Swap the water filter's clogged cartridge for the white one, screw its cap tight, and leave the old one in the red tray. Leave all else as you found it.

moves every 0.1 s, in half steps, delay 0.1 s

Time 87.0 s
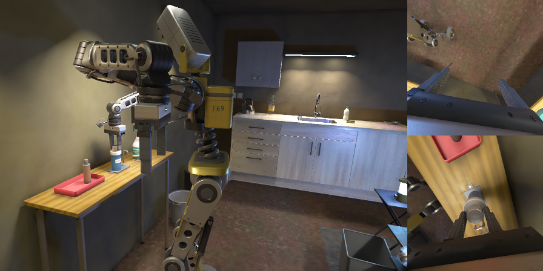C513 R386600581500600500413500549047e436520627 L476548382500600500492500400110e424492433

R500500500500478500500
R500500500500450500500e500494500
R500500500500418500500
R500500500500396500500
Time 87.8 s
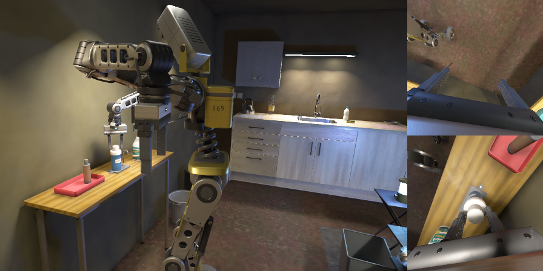C513 R386600581500600500415500448047e436520627 L476548382500600500492500400110e424492433

R500500500500382500500
R500500500500382500500
R500500500502382499500e499496498
R500500500500384500500
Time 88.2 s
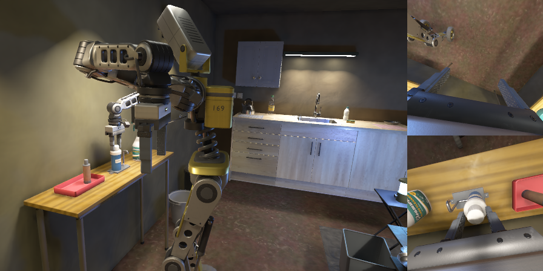C513 R386600581500600500484500401047e436520627 L476548382500600500492500400110e424492433

R500500500500384500500
R501500502500382500500e500498500
R500500500500382500500
R499500498500382500500
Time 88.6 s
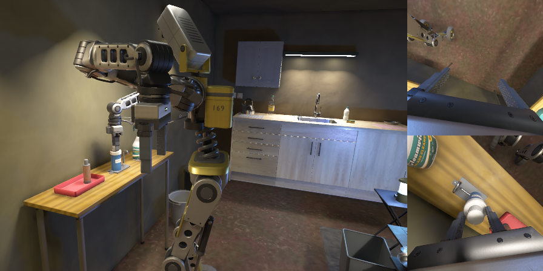C513 R386600581500600500564500423047e436520627 L476548382500600500492500400110e424492433

R500502500500382500500e500498500
R500500500501382502500
R500498500501382502500
R500500500500382500500
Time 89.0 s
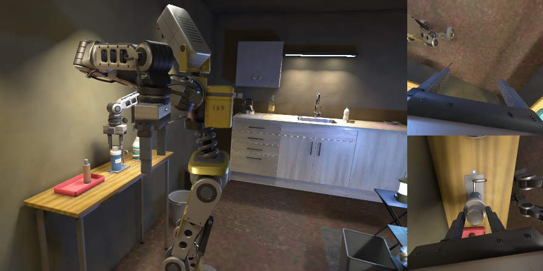C513 R386600581500600500600500498047e436519627 L476548382500600500492500400110e424492433

R500500500500384500500e500498500
R500500500500384500500
R500500500500382500500
R500500500500382500500e500498500
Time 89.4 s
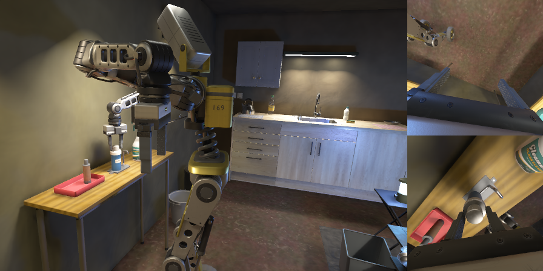C513 R386600581500600500567500574047e436519627 L476548382500600500492500400110e424492433

R500500500500382500500
R500500500500386500500
R500500500500406500500e501498502
R498500501500432500460
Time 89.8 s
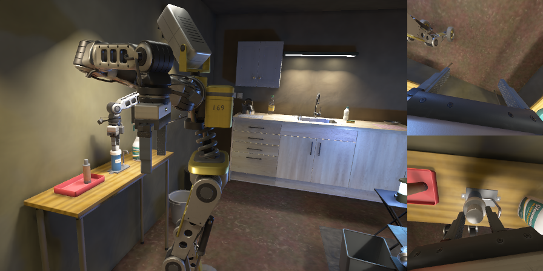C513 R387600581501600500490500599047e436520627 L476548382500600500492500400110e424492433

R500500500500462500460
R500500500500486500462
hold
hold
